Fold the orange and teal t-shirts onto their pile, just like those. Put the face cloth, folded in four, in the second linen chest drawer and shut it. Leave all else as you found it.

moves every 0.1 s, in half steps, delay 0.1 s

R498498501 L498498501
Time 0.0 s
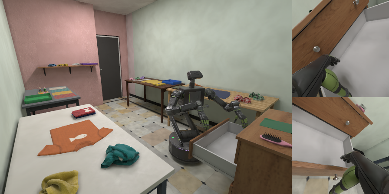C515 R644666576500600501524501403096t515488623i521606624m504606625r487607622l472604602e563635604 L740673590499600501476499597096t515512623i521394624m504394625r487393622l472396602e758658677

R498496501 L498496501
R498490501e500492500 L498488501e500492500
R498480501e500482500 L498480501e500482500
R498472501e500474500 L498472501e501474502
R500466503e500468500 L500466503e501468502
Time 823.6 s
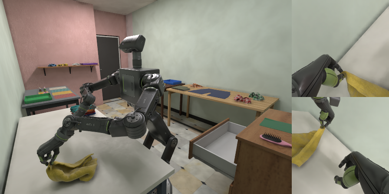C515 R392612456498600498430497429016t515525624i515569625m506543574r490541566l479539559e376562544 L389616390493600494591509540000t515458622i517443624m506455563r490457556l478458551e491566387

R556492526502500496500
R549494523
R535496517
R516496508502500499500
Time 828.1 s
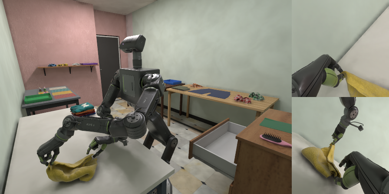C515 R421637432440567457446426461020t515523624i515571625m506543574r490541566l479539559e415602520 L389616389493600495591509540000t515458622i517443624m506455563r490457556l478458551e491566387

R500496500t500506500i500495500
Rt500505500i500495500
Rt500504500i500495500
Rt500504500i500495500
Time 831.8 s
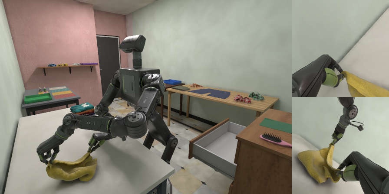C515 R419631433443570456445428457000t515541625i516555626m506545563r490543556l478542551e410600522 L390614389492600494591509540000t515458622i517443624m506455563r490457556l478458551e492565387

R487454512505492494500e461476514 L511472502
R483452515506492495500e458474513 L513470501498498501500
R483452515508492494500e460474517 L512468503
R483448517507490492500e461472521 L514466505500500503500
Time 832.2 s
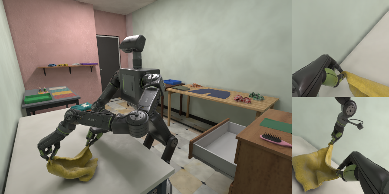C515 R417622435449574457445433451000t515541625i516555626m506545563r490543556l478542551e403596525 L392608388491599493591511540000t515458622i517443624m506455563r490457556l478458551e494563385

R481446519507490492500e459468522 L515464507
R480446520509490491500e459466525 L516464508498500501500
R477444519509490491500e459464525 L515462511497500502500
R474442522506492488500e460462530 L518460514497500502500
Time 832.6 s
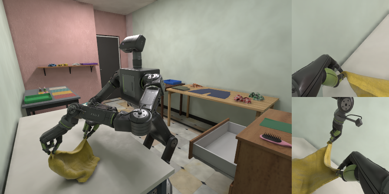C515 R412610439458580458445441442000t515541625i516554626m506545563r490543556l478542551e394589530 L396600389490599492591513540000t515458622i517443624m506455563r490457556l478458551e497561383

R469440525504494485500e462460533 L520458517497500502500
R464438529503496483500e463456537 L523454521498500504500
R461436531503496483500e463452542 L527454527
R460436530503496483500e466448545 L531454529497500502500
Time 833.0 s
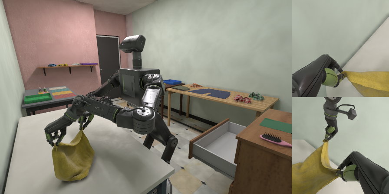C515 R405597444469586459441449437000t515541625i516554626m506545563r490543556l478542551e386581537 L400591393487599491590516540000t515458622i517443624m506455563r490457556l478458551e500558382

R460438530503496483500 L532454531497500502500
R462442530503496483500 L534456532498500504500
R466448528504498485500 L534460532
R471452524504498485500 L532464531497500502500e512484493
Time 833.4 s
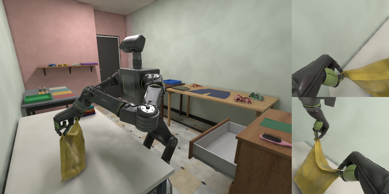C515 R398586450480589460438456435000t515541625i516554626m506545563r490543556l478542551e379570547 L406583398485598489590518539000t515458622i517443624m506455563r490457556l478458551e503555380

R477460522502496486500 L530468528497500502500e506484495
R483466520500496490500 L527474527498500504500e509490496
R486468518500498493500 L523476528496500505500
R489470515501500494500 L522476526496500505500
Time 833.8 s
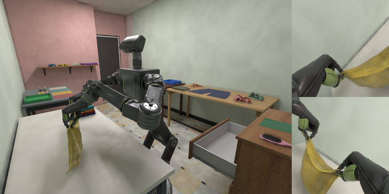C515 R392577455490591461436464433000t515541625i516555626m506545563r490543556l478542551e377562555 L413576405482597487589522539000t515458622i517443624m506455563r490457556l478458551e506552379

R491474514501500494500 L522478526498500504500
R491478511501498494500 L520480525498500504500
R491480511499498496500 L520484525495500504500
R493482510499500496500 L518486524495500504500
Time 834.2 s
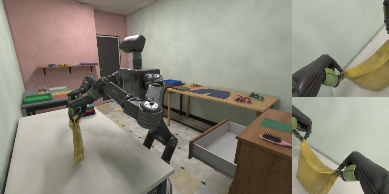C515 R390572457494592461435467432000t515541625i516555626m506545563r490543556l478542551e376558559 L416571410478596484588526538000t515458622i517443624m506455563r490457556l478458551e506551379

R494484509499500496500 L515488524498500504500
R498488507499498496500 L515490521500500503500
R499490506499498496500 L514492519498500501500
R500492503500500497500 L509494513498500501500
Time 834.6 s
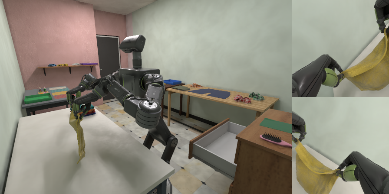C515 R389569459497592461434469431000t515541625i516555626m506545563r490543556l478542551e376555562 L420569414476595482588529538000t515458622i517443624m506455563r490457556l478458551e505551379

L504496505
R501498502
hold
hold
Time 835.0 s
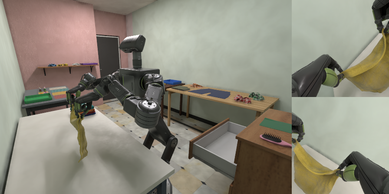C515 R388569459498592461434470432000t515541625i516555626m506545563r490543556l478542551e376555563 L420569415476595482588530538000t515458622i517442624m506455563r490457556l478458551e504551379

hold
hold
R503498500
hold
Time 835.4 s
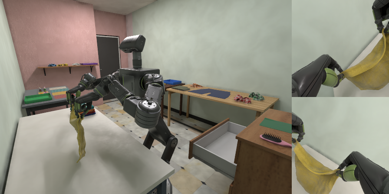C515 R389569459498592461434470432000t515541625i516555626m506545563r490543556l478542551e376555563 L420569415476595482588530538000t515458622i517442624m506455563r490457556l478458551e504550379

hold
hold
hold
hold
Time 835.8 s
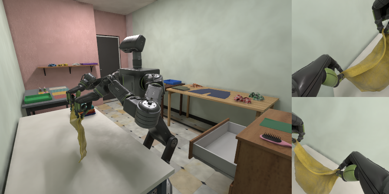C515 R389569459498592461434470431000t515541625i516555626m506545563r490543556l478542551e376555563 L420569415476595482588529538000t515458622i517442624m506455563r490457556l478458551e504550379

hold
hold
hold
hold
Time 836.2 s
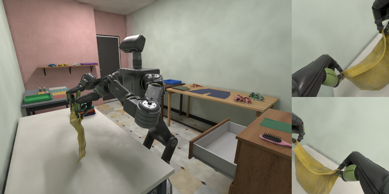C515 R389569459498592461434470431000t515541625i516555626m506545563r490543556l478542551e376555563 L420569415476595482588529538000t515458622i517442624m506455563r490457556l478458551e504550379

hold
hold
hold
hold
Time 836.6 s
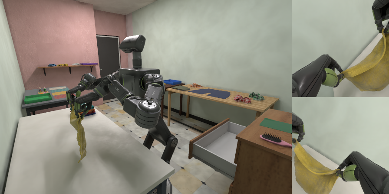C515 R389569459498592461434470431000t515541625i516555626m506545563r490543556l478542551e376555563 L420569415476595482588529538000t515458622i517442624m506455563r490457556l478458551e504550379

hold
hold
hold
hold
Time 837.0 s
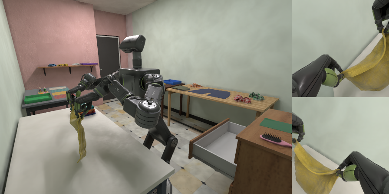C515 R389569459498592461434470431000t515541625i516555626m506545563r490543556l478542551e376555563 L420569415476595482588529538000t515458622i517442624m506455563r490457556l478458551e504550379

hold
hold
hold
hold
hold
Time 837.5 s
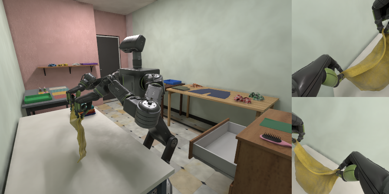C515 R389569459498592461434470431000t515541625i516555626m506545563r490543556l478542551e376555563 L420569415476595482588529538000t515458622i517442624m506455563r490457556l478458551e504550379

hold
hold
R509496509505500494500 L511496505505502494500
R516494515511500485500e494480499 L520496507511502487500
R524496522515500479500 L531496512514502482500
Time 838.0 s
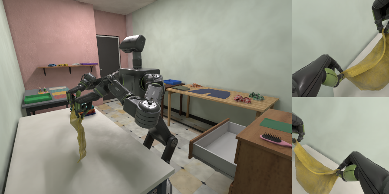C515 R389569460500593462433472431000t515541625i516555626m506545563r490543556l478542551e376554563 L421569416478596484589527538000t515458622i517443624m506455563r490457556l478458551e505550379

R529500526516500478500 L537498517515500479500
R529504526515500479500 L536504518513500481500
R519510519511500485500 L524512512513500483500
R480524490507500490500 L483522483509500489500e498502501
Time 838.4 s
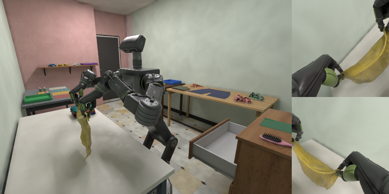C515 R395569465514595472430490429000t515541625i516555626m506545563r490543556l478542551e375551563 L428569419491599494591511539000t515458622i517443624m506455563r490457556l478458551e505548379

R434540457505498494500 L436538450504500492500e488514504
R395568428505498494500 L396566425504500495500e468528511
R375594413505500494500 L375594410505500494500
R376614412505502494500 L377614409505500494500
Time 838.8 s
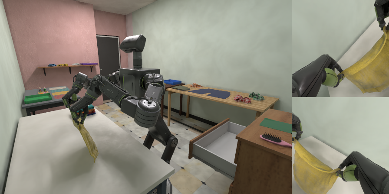C515 R387576460520595477430497428000t515541625i516555626m506545563r490543556l478542551e375555559 L420576413497600498592503540000t515458622i517443624m506455563r490457556l478458551e502551380

R387620419505502494500 L388620418504500495500
R411612439504500495500e510532429 L411612436504500495500
R437596457504500495500 L437594454504500495500
R461568474502502496500 L463570473502500496500
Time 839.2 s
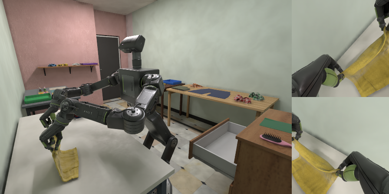C515 R359603440527595482431506428000t515541625i516555626m506545563r490543556l478542551e376563543 L393603393504600504592495540000t515458623i517443624m506455563r490457556l478458551e489560386

R482544486502502499500 L481546487
R494520495 L494522495500500500500
R500504500
R501498502
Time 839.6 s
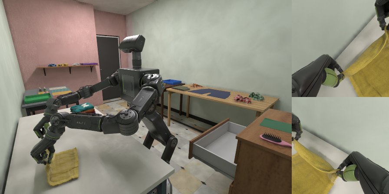C515 R354615436529594483430509429000t515541625i516555626m506545563r490543556l478542551e378566536 L387614389507600505592492539000t515459623i517443624m506455563r490457556l478458551e483564390

hold
L501498502
hold
hold
R503496500
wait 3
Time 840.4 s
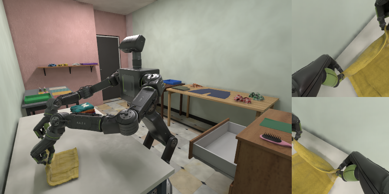C515 R354615436528594483430508429000t515541625i516555626m506545563r490543556l478542551e378567536 L387614389507600505592492539000t515459623i517443624m506455563r490457556l478458551e483564390

R511498505497498502500 L508498504498502501500
R520500510495498506500 L516500508
R526502516493498508500 L521502509498502501500
R530504518493498508500 L523504511498504501500
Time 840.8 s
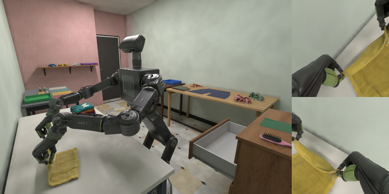C515 R356615437526595481431504428000t515541625i516555626m506545563r490543556l478542551e378567539 L389615390506600504592493539000t515458623i517443624m506455563r490457556l478458551e485564389

R530508520493498510500 L524508509498504501500
R531510519493496510500 L525510511498504501500
R534512520491496511500 L527512513498504501500e521500492
R537514520491496511500 L528514514498506501500e522502493
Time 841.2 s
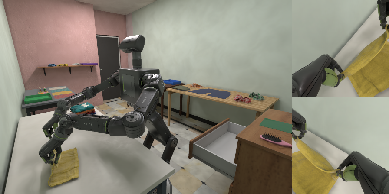C515 R362617441519595476432495427000t515541625i516555626m506545563r490543556l478542551e380571546 L394617392505600503593494536000t515458623i517443624m506455563r490457556l478458551e490566388

R539518523491498511500 L529514513498506501500
R538518524488498511500 L531518515498504501500
R538522524488498511500 L529522516500504503500
R539526523489498513500 L528524514500506503500
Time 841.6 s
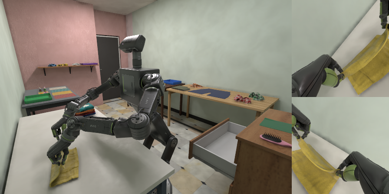C515 R370621445512594469435483426000t515541625i516555626m506545563r490543556l478542551e383575555 L400621395504600501594496533000t515458623i517443624m506455563r490457556l478458551e496567386

R538530522489498513500 L528528514500506503500
R535530521489498513500e527530530 L525528514498506504500
R534528520491498511500e527528527 L525530514
R533528521493498510500e530528525 L522528513500504503500
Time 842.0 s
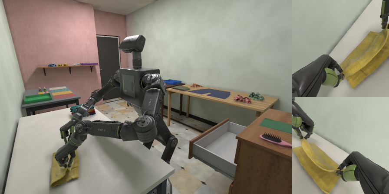C515 R377627450503592461438472427000t515541625i516555626m506545563r490543556l478542551e389582562 L405627398502600500596498528000t515458623i517443624m506455563r490457556l478458551e502570386

R529528519491498509500e534528522 L520524510500504503500
R523524515493500508500e530524518 L517522510500504503500
R514514509496500505500 L512512506
L505504504
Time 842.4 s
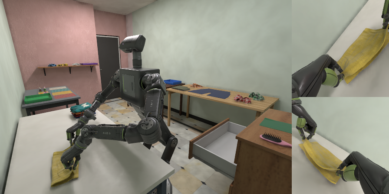C515 R383633453498590457440464428000t515542625i516555626m506545563r490543556l478542551e396588568 L409633400500600500597500526000t515458623i517443624m506455563r490457556l478458551e506572387

hold
L500498500
hold
hold
R501502502496498505500 L503502500500502500500
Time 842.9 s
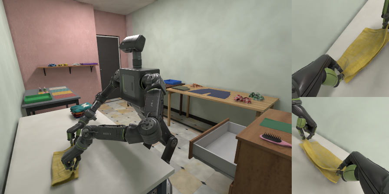C515 R382633453498590457440464428000t515542625i516555626m506545563r490543556l478542551e397588568 L409633400500600500597500526000t515458623i517443624m506455563r490457556l478458551e507573387

R502508503491498509500 L503510500
R504514505490496510500 L502516499500504500500
R505514506489496513500 L502516499500506500500
R504514505488496514500 L503518500
